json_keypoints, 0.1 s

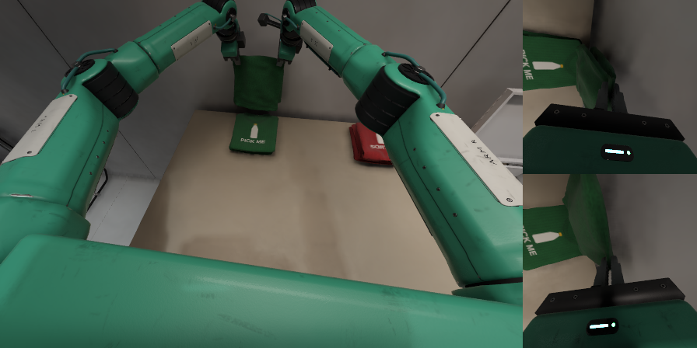R 896 50 1094, 49 23 -84, 87 0 50, 6. L 887 205 1093, 50 -5 -86, 86 7 50, 8. Base. Head 8 55. Camera 130 11 1472, 56 8 -82, 14 -99 0
{"right": {"points": [837.7, 22.2, 1194.7, 885.0, 49.8, 1087.1, 907.6, 49.8, 1100.2]}, "left": {"points": [826.6, 210.9, 1196.9, 899.0, 205.8, 1100.2, 874.8, 203.8, 1086.3]}, "base": [0.0, 0.0, 0.000], "head": [0.139, 0.960]}

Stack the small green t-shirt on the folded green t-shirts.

{"right": {"points": [833.0, 21.9, 1181.3, 882.7, 49.6, 1075.0, 903.7, 49.6, 1087.6]}, "left": {"points": [822.3, 211.3, 1183.4, 894.9, 206.2, 1087.2, 873.6, 204.4, 1074.4]}, "base": [0.1, 0.0, 0.000]}
